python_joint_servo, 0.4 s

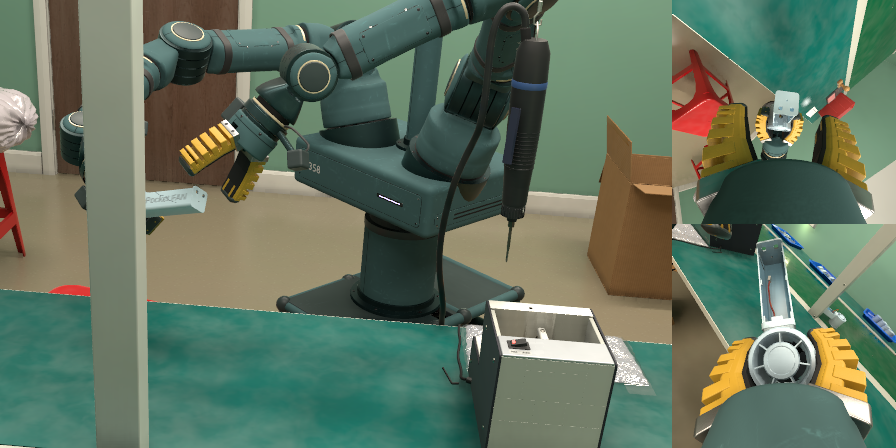R joints 12 81 48 54 9 45 46, 731 111 135, 12 95 -29, 80 8 60, 51. L joints 35 34 41 100 128 -22 119, 666 207 204, 60 -28 -75, 79 7 60, 67. Torso joints 7. Camera 1327 1143 615, -64 -67 -38, -74 67 7
right.servo_j([0.211, 1.408, 0.833, 0.936, 0.158, 0.783, 0.810])
right.gripper.move(0.051)
left.servo_j([0.614, 0.601, 0.716, 1.751, 2.227, -0.381, 2.085])
left.gripper.move(0.067)
torso.move(0.007)

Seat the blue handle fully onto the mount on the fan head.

right.servo_j([0.197, 1.380, 0.802, 1.032, 0.178, 0.649, 0.886])
right.gripper.move(0.041)
left.servo_j([0.930, 0.430, 1.009, 1.898, 2.388, -0.443, 1.942])
left.gripper.move(0.066)
torso.move(0.008)
